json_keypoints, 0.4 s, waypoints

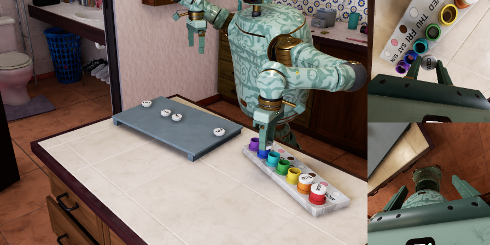R 355 -97 224, 0 0 -100, 0 -100 0, 110. L 386 567 106, 0 -1 -100, 84 55 -1, 38. Base. Camera 974 1478 701, -30 -84 -44, -94 34 -1
{"right": {"points": [354.8, -96.8, 344.4, 354.5, -31.8, 224.4, 354.6, -161.8, 224.4]}, "left": {"points": [386.9, 567.7, 225.9, 410.5, 582.5, 105.7, 362.4, 550.9, 106.2]}, "base": [0.0, 0.0, 0.000]}

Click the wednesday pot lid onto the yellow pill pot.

{"right": {"points": [354.7, -96.6, 344.4, 354.4, -31.7, 224.4, 354.5, -161.7, 224.5]}, "left": {"points": [353.8, 647.8, 219.0, 375.9, 662.2, 98.9, 331.1, 632.7, 99.1]}, "base": [-0.1, 0.2, 0.000]}
